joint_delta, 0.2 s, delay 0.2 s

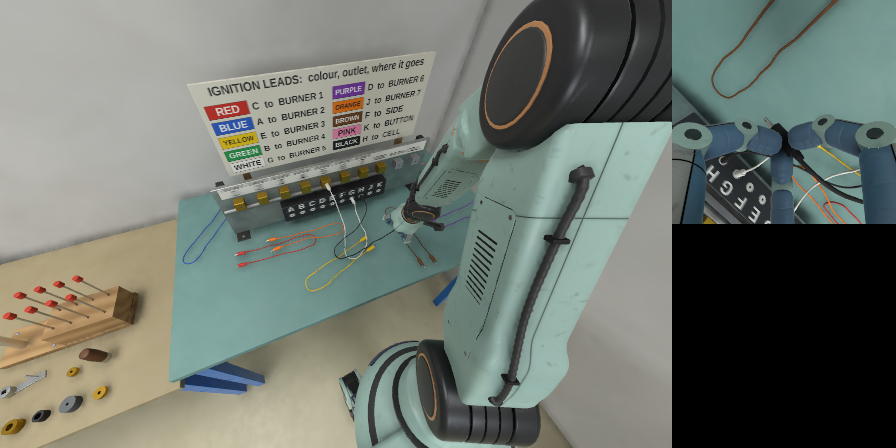R joints 25 16 135 -77 -2 -55, 384 -190 950, 36 -18 -92, -26 93 -28, 9, tips 0 -11 129, 12 5 132, -12 5 132. Torso joints 301. Base. Camera 40 181 1547, 57 -24 -78, -38 -92 0

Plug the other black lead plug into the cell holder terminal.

R622567367302355373491t500499501i488498492m512499492 B500500500
